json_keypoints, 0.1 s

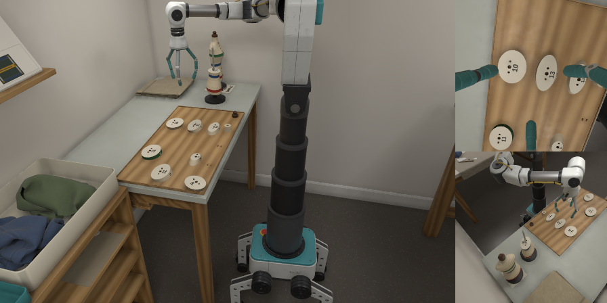R 515 -349 1045, 0 -1 -100, -90 43 0, 95, tips 0 -55 199, 46 27 200, -47 27 200. Base. Camera 44 1159 1652, 15 -83 -55, -99 -16 -3
{"arm": {"points": [515.0, -348.5, 1164.8, 567.2, -374.0, 1045.0, 463.1, -324.6, 1044.6], "thumb": [0.0, -54.9, 199.3], "index": [46.4, 27.0, 199.6], "middle": [-46.5, 26.7, 199.5]}, "base": [0.0, 0.0, 0.000]}

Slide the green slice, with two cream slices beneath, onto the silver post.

{"arm": {"points": [531.6, -286.8, 1126.2, 586.5, -310.7, 1006.3, 476.4, -264.2, 1006.1], "thumb": [0.0, -56.4, 199.3], "index": [48.4, 28.0, 199.5], "middle": [-48.5, 27.7, 199.5]}, "base": [0.1, 0.2, 0.000]}
